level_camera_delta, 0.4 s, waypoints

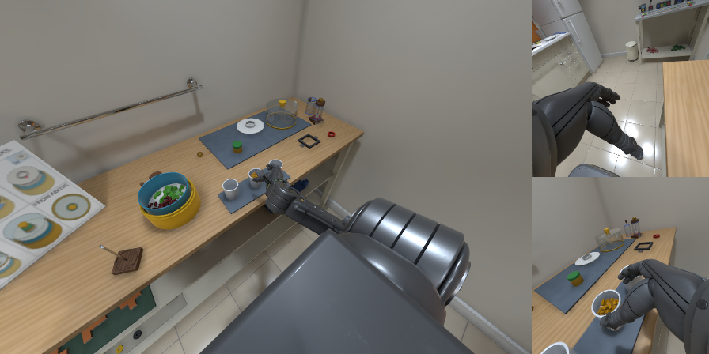R -13 491 451, -63 55 54, 65 0 76, 69, tips 13 -2 105, 20 80 106, 5 80 106, -8 33 55, -18 32 50. L -461 438 -90, -39 91 15, 24 -5 97, 81, tips 13 10 103, 18 -89 104, 3 -90 105, -11 -90 102, -24 -88 86. Base. Head -40 49. Camera 589, 0 75 66, 100 0 0

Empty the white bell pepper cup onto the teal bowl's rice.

R480538517500500500493t500504500i500496500m500496500r500500500l501500499 L500500500500500500500t500500500 B500500500
